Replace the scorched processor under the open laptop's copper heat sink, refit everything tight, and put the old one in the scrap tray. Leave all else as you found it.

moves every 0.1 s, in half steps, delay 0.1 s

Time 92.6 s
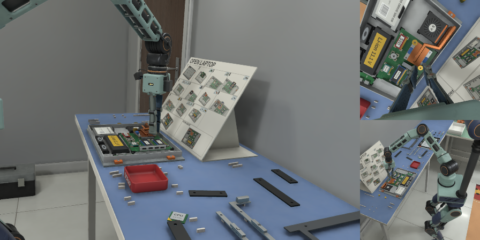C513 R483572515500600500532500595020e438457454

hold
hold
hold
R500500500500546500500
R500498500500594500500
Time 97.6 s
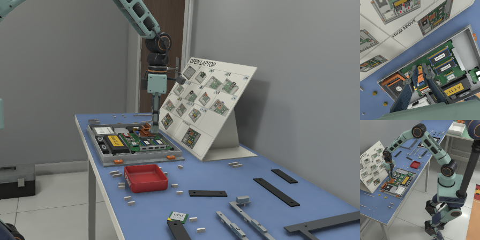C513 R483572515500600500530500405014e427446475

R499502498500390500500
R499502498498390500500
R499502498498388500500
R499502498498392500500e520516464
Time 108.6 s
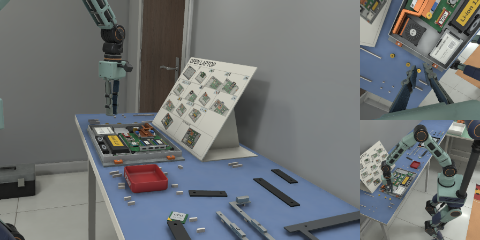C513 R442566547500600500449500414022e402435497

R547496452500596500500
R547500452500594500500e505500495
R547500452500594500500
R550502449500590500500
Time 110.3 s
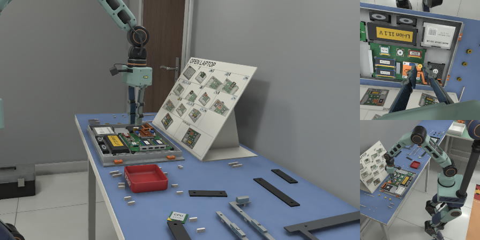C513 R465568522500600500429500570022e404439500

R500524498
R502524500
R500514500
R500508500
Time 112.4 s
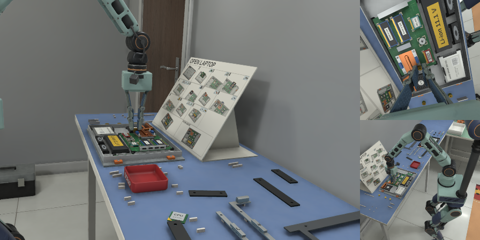C513 R465573522500600500412500452014e414439489

R500502498498386500500e524502463
R500502498498384500500
R500502498500388500500
R500502498500386500500
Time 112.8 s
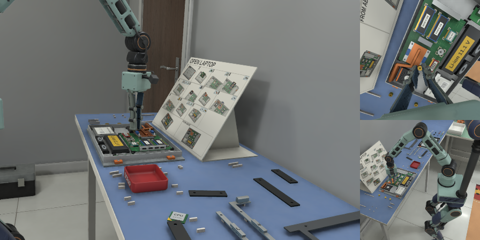C513 R465573522500600500479500402014e419440482

R500502498500388500500
R501502496500386500500
R501502496500388500500
R501502496498388500500
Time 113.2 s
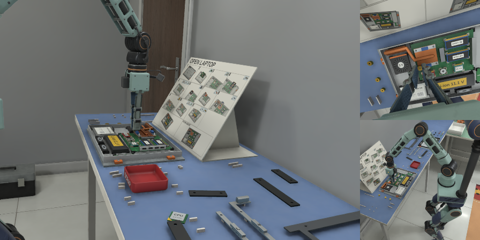C513 R465573522500600500560500420014e423442475

R501502496498388500500e524514463
R501502496498388500500
R501502496500386500500
R501502496500388500500
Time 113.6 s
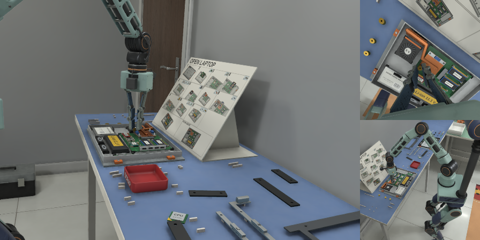C513 R465573523500600500600500492014e428445467

R501502496500388500500
R501502496499390498500
R501502496499388498500e524524465
R501502496500388500500
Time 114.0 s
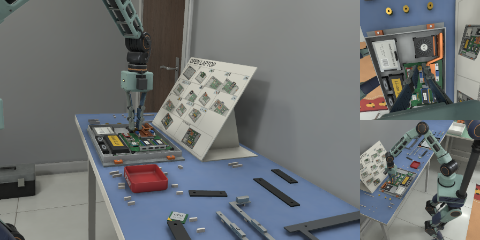C513 R465572523500600500572500569014e432449461

R501502496500388500500
R501504496500388500500
R501504496498386500500
R501504496498392500500
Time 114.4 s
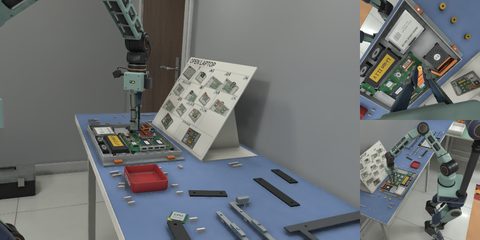C513 R465572523500600500496500600014e437455454

R501504496500420500500e514526477
R501504496500452500510
R501504496498478500506
hold
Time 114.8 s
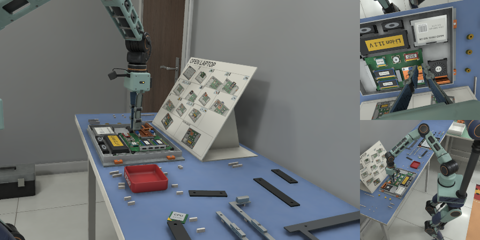C513 R465572523500600501449500586015e439458451

R500502498500500500500
hold
hold
R500502500500550500500
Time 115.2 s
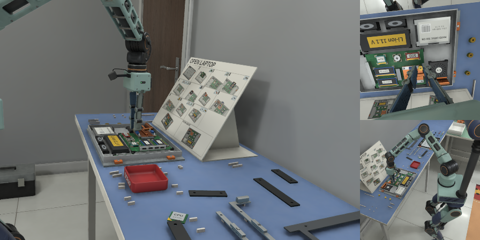C513 R466572522500600500446500584020e439458451

R500500500500598500500
R498500500500616502500e483472525
R500500500502618500500
R500500500500616500500
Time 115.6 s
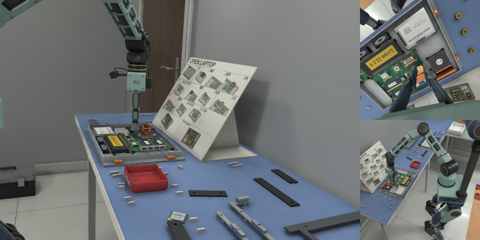C513 R465572522500600500512500599020e435452456

R498500500500614500500
R500500502500618500500e480476530
R500500500500618500500
R502500500500616500500
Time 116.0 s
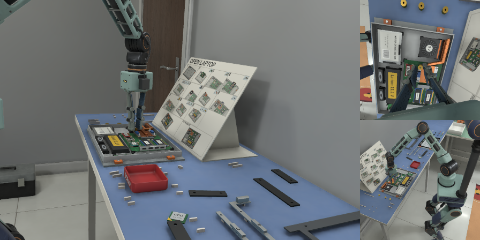C513 R465572522500600500578500563020e431448462

R500498502500616500500
R500498502500616500500
R500500500500616500500
R502500500500616500500e480488528
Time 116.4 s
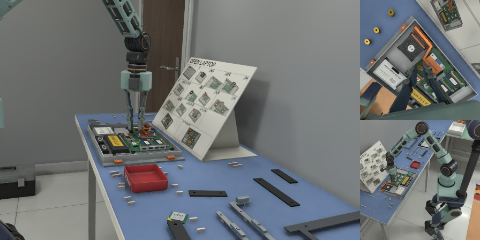C513 R465572522500600500598500480020e426443470

R500500500500614500500
R500500500502616500500
R500500500502618500500
R500500500500614500500
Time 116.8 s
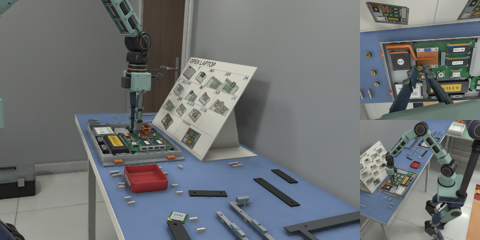C513 R465572522500600500537500407020e420440478

R500500500500614502500
R500500500500614500500
R500500500500616500500
R498498501500616500500e481498526
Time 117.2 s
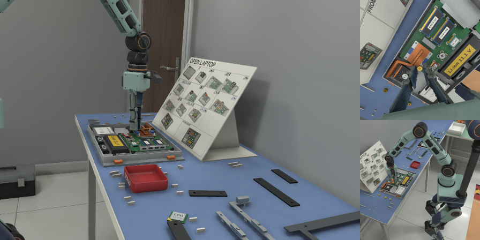C513 R466573522500600500453500412020e416439486

R500498500500616500500
R500500500502616500500
R500502500502618500500
R500502500500618500500
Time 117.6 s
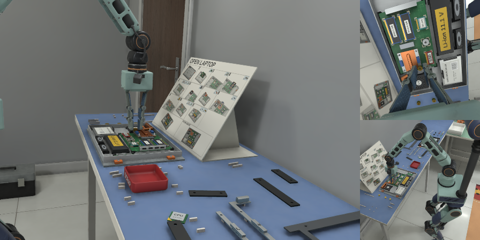C513 R465572522500600501402500480020e411439492

R500500500500616502500
R500500502500616500500
R500502500500608500500
R500504500500582500500
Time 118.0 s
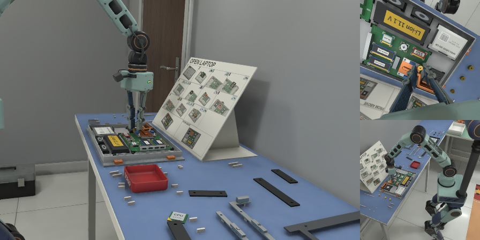C513 R466572522500600500422500563020e406441500

R500504500500550500480
R498504500500522500500
hold
R500502498
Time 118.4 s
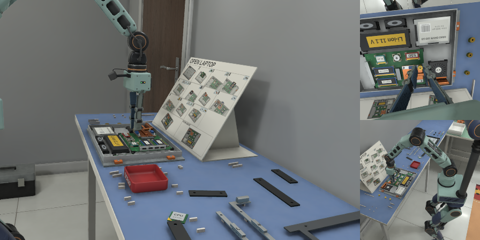C513 R465573522500600500447500585016e405441502

hold
hold
hold
hold
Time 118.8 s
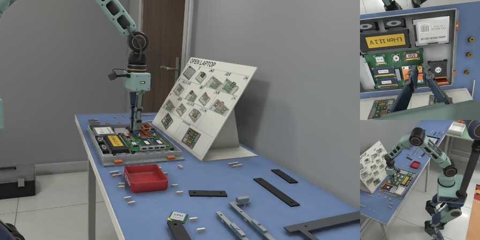C513 R465573522500600501447500585014e405441502

R500502498498450500500
R500502498498402500500
R500502498500384500500
R500502498500382500500
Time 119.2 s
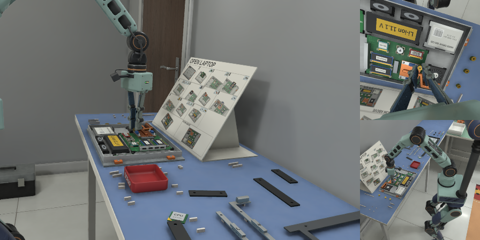C513 R465573522500600500409500542014e408440498

R500502498498382500500
R500502498498384500500
R500502498500382500500
R500502498500384500500e526498461
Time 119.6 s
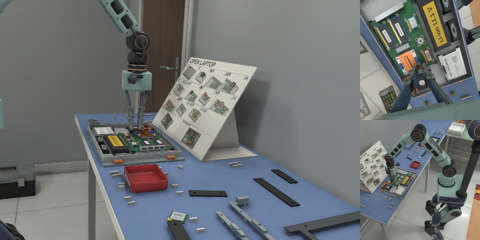C513 R465573522500600500410500457014e412440491

R500502498500384500500
R501502496500380500500
R501502496500384500500
R501502496500384500500
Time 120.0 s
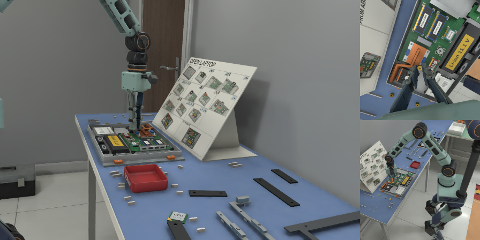C513 R465573522500600500476500403014e417440484

R501502496498382500500
R500502498498380500500
R501502496500384500500e526512461
R501502496500384500500
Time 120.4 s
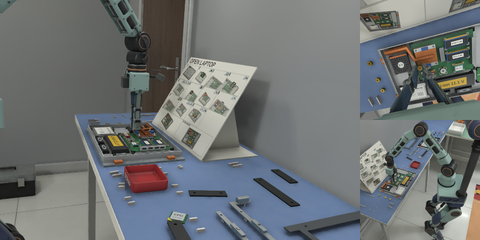C513 R465573522500600500559500419014e422441476

R501502496498382500500
R501502496498384500500
R501502496498386500500e526518463
R501502496500384500500
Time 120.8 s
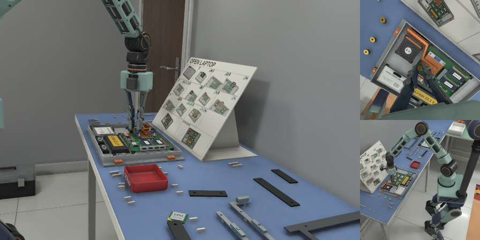C513 R465572522500600500599500484014e425443471

R501502496500384500500
R501502496500384500500
R501502496498382500500
R501502496498380500500
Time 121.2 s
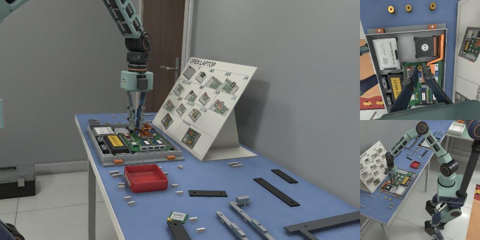C513 R465572522500600500568500573014e432448462

R501502496500382500500e524528463
R499502496500384500500
R499502496500384500500
R499502496500390500500e521532468
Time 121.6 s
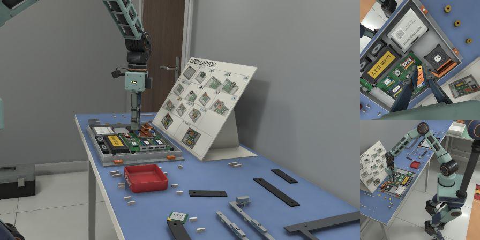C513 R466572523500600501487500599014e436454455

R501502496498418500500
R501502496498450500510
R501502496498476500506
hold
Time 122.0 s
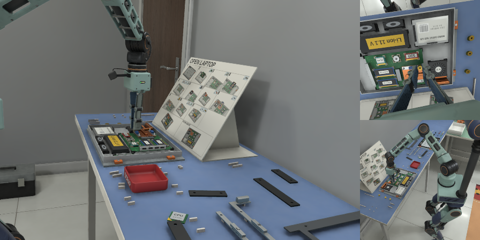C513 R466572522500600500446500584020e438458452

hold
hold
hold
R498500500502550500500
R498500500502598500500
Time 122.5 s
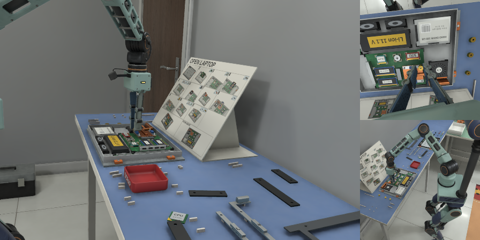C513 R466572522500600500446500584020e438458452

R498500500500614500500e483474527
R500500500500618500500
R502500500500618500500
R500500500500618500500
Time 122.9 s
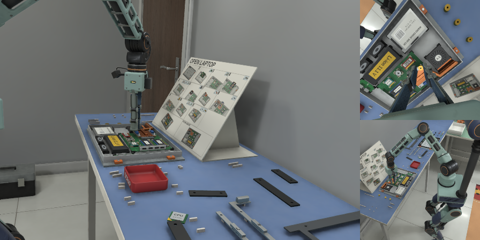C513 R465572522500600500533500594021e433450459

R500500500500616500500
R500500502500618500500
R501498502500616500500
R500498500500616500500e480482528
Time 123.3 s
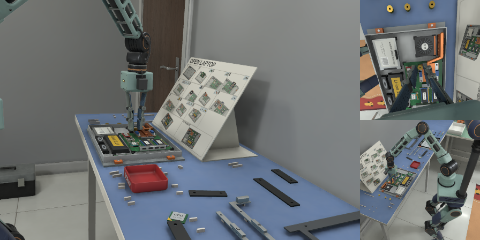C513 R465573522500600500594500534020e428445467

R500500500500614500500
R500500500500616500500
R500500502502618500500
R500500500502616500500
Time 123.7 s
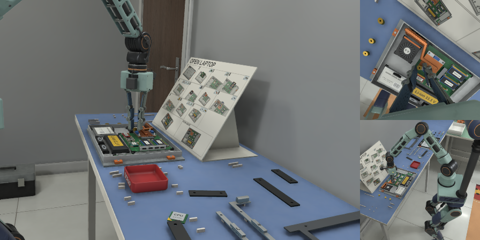C513 R465572522500600500586500450020e424442474

R500500498500616500500
R500500500500616500500
R500500502500616500500e480494530
R500500500500614502500
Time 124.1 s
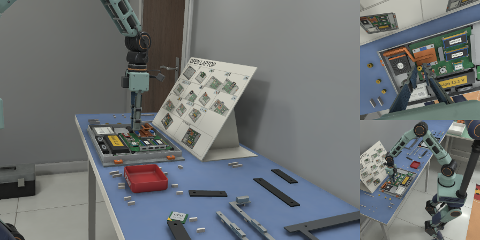C513 R466572522500600500517500401020e419440481

R500500500500618500500
R500500500500616500500
R498498500500616500500
R500500500502614500500
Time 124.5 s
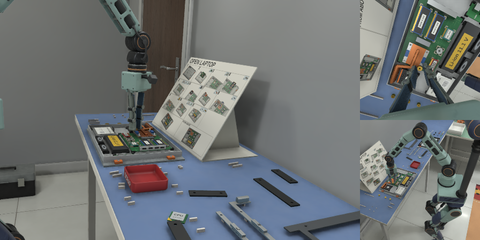C513 R465572522500600500434500425020e414439488

R500500502502614500500
R500500500500616500500e482502529
R500500500500616500500
R500500500500618502500
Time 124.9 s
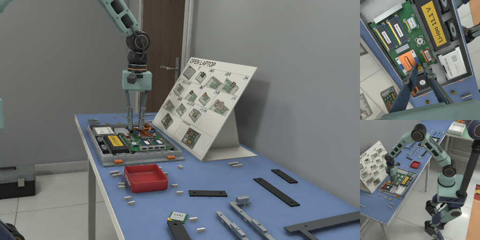C513 R465572522500600500400500503020e410439495

R500500500500614502500
R500502500500610500500
R500502500500584500500
R500500500500548500480
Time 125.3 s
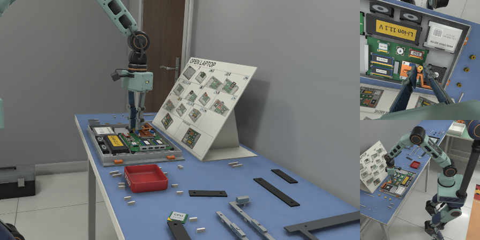C513 R465572522500600500434500576020e406441502

R500500500500522500500
hold
hold
hold
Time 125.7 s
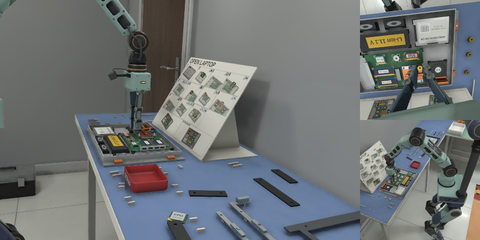C513 R465572522500600501447500585015e405441502

hold
hold
hold
R500500498498450500500
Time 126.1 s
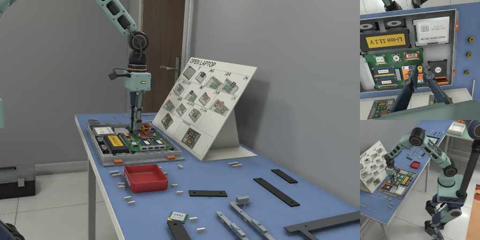C513 R465572522500600501447500585015e405441502

R500500500498402500500
R500500498500382500500
R500500498500382498500
R500500498500384498500
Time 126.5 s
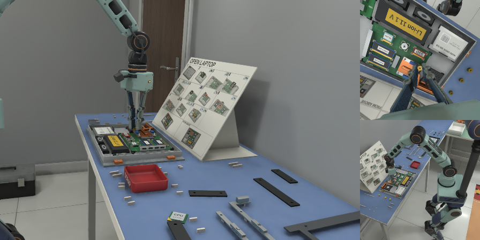C513 R465572522500600500402500520015e409440496

R500500498500382500500
R500500498498384500500
R500500498500384500500
R500500498500384500500
